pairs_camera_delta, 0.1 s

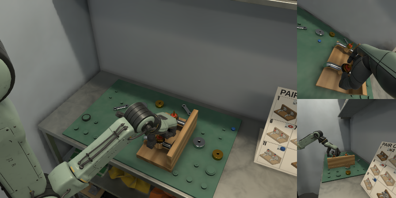R 43 152 956, 3 75 66, 63 -53 57, 25, tips 22 26 129, 22 86 131, 8 54 82, -13 51 73. Base. Camera 841, -3 -75 -66

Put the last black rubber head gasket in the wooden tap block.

position x=+0 y=-6 z=-5 grip=+1 thumb thumb_x=+0 thumb_y=+0 thumb_z=+0 index index_x=+0 index_y=+0 index_z=+0 middle middle_x=+0 middle_y=+0 middle_z=+5 ring ring_x=+0 ring_y=-1 ring_z=+4 | base forward=+0 left=+0 turn_left=+0.0
